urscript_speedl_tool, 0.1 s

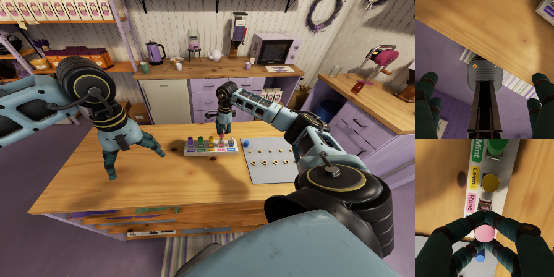R 75 494 512, -1 100 0, -21 0 98, 0, tips 19 -5 131, 19 6 131, -19 5 131, -19 -6 130. L -199 324 225, 0 100 0, 84 0 54, 112, tips 19 66 131, 19 -66 131, -19 -66 131, -19 66 131. Head -33 47. Camera 637, 0 73 68, 100 0 0

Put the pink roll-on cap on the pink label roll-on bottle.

speedl(in_tool([0.002, 0.001, 0.014, 0.00, 0.00, -0.31]), a=5) # right
rq_move(255) # right
set_thumb([0.000, 0.000, 0.000]) # right
set_index([0.000, 0.000, 0.000]) # right
set_middle([0.000, 0.000, 0.000]) # right
set_ring([0.000, 0.000, 0.000]) # right
speedl(in_tool([0.000, 0.000, 0.000, 0.00, 0.00, 0.00]), a=5) # left
rq_move(0) # left
set_thumb([0.000, 0.000, 0.000]) # left
set_index([0.000, 0.000, 0.000]) # left
set_middle([0.000, 0.000, 0.000]) # left
set_ring([0.000, 0.000, 0.000]) # left
set_head([0.00, 0.00])
